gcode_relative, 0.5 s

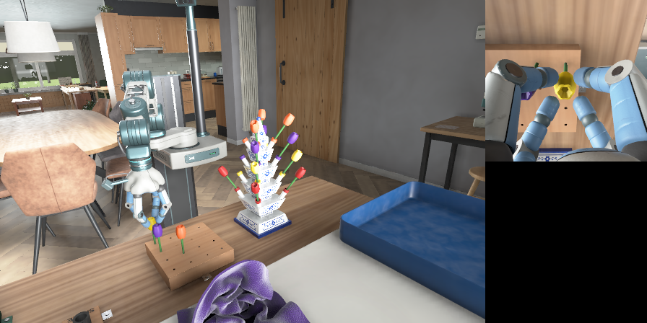R 563 -342 875, -1 1 -100, -70 71 1, 32, tips 0 -25 157, 25 0 158, 0 25 158, -25 0 157. Base. Camera 1374 -551 1306, -78 53 -32, 58 82 -5

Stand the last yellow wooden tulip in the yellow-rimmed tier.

G91 G1 X-0.3 Y0.3 Z-12.3 A0.0 B0.0 C0.0 S8.2
M100 (thumb) 0.0 6.3 0.1
M100 (index) -8.1 0.0 -1.6
M100 (middle) 0.0 -6.8 -1.7
M100 (ring) 6.4 0.0 -1.7
